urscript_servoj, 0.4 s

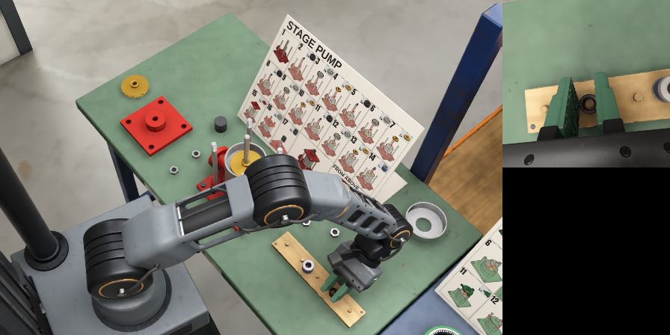R joints 16 57 82 -19 83 -18, 438 -172 37, -69 -14 -71, -20 98 0, 19. Torso joints 498. Base. Camera 45 -479 1254, 27 46 -85, 88 -48 2
servoj([0.2792, 0.9966, 1.4353, -0.3360, 1.4444, -0.3095])
rq_move(203)
set_torso([0.498])
set_base([0.000, 0.000, 0.0000])

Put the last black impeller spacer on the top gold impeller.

servoj([0.2658, 0.9017, 1.4800, -0.2343, 1.5211, -0.2286])
rq_move(213)
set_base([0.000, 0.000, -0.0002])
